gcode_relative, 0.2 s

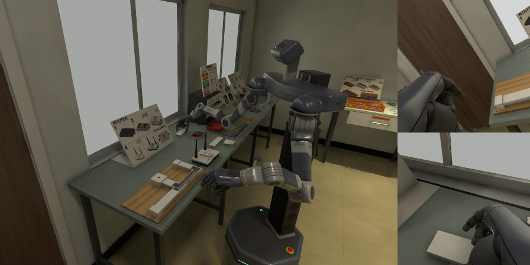R 460 -632 788, 35 45 -82, 78 -62 -1, 39, tips 15 10 124, 15 84 125, 6 43 74, -10 40 66, -22 39 59. L 549 342 978, 45 -30 -84, -79 32 -53, 32, tips 15 -14 125, 15 -79 125, 6 -43 74, -10 -40 66, -21 -39 60. Base. Camera 796 1005 1530, -25 -87 -41, -96 27 3

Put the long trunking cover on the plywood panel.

T1 G91 G1 X0.1 Y0.0 Z-12.1 A0.0 B0.0 C0.0 S39.1
T2 G91 G1 X0.0 Y0.0 Z0.0 A0.0 B0.0 C0.0 S32.4
